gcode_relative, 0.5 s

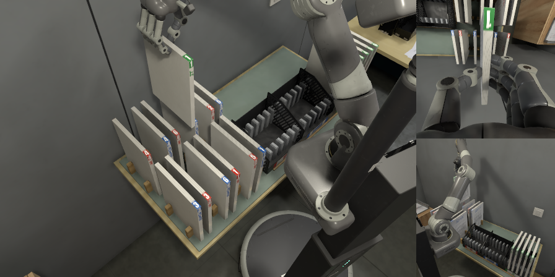R 482 408 654, 0 10 -99, -30 95 10, 10, tips 0 -17 175, 30 16 178, 0 16 178, -30 17 178. Base. Camera -269 612 1261, 53 -23 -82, -42 -91 -2

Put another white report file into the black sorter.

G91 G1 X6.1 Y-122.9 Z-15.5 A-1.3 B0.6 C0.1 S0.0
